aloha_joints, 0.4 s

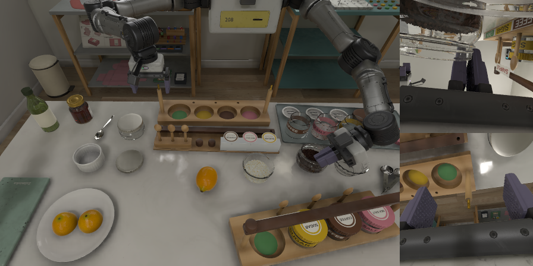R joints 87 59 -79 102 90 -99 43, 518 -344 194, 0 0 -100, 0 -100 0, 94. L joints 69 26 -67 46 119 -63 101, 723 171 83, 19 -79 -58, 98 19 8, 6. Torso joints 382. Base. Camera 1133 -179 646, -68 -1 -74, -1 100 -1
[1.212, 0.459, -1.165, 0.809, 2.074, -1.108, 1.765, 0.06, 1.517, 1.027, -1.378, 1.773, 1.573, -1.720, 0.744, 1.00, 0.382, 0.000, 0.000, 0.000]

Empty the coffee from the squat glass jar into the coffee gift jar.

[1.228, 0.569, -1.195, 1.076, 2.050, -1.099, 1.648, 0.00, 1.516, 1.026, -1.379, 1.772, 1.571, -1.719, 0.743, 1.00, 0.383, 0.000, 0.000, 0.000]
